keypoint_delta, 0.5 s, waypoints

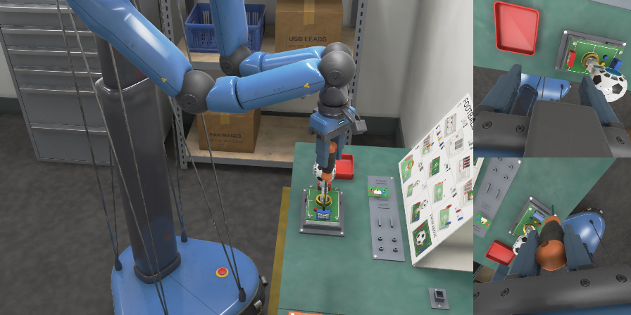R 189 750 999, 0 100 0, -78 0 -62, 33. L 240 847 1240, 3 100 -2, -14 -2 -99, 82. Base. Camera 1045, -2 60 80, 100 3 0

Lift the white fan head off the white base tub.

R532436380476501477524500524 L469495396497501501497501501 B500500500
